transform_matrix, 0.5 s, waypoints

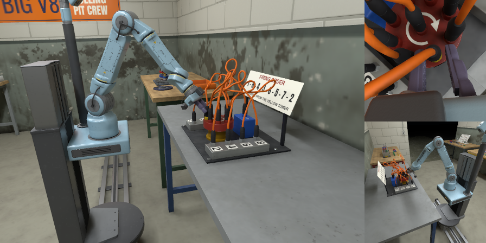R 537 -258 990, 55 -48 -69, -65 -76 1, 24. Base. Camera 196 -1250 1297, 21 92 -33, 97 -23 -3
matrix: 0.528 -0.647 0.550 0.537 -0.437 -0.763 -0.477 -0.258 0.728 0.012 -0.686 0.990; gripper: 0.024
base: 0.000 0.000 0.000

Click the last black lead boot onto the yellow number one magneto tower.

matrix: 0.530 -0.646 0.549 0.497 -0.437 -0.763 -0.476 -0.235 0.727 0.012 -0.687 1.027; gripper: 0.049
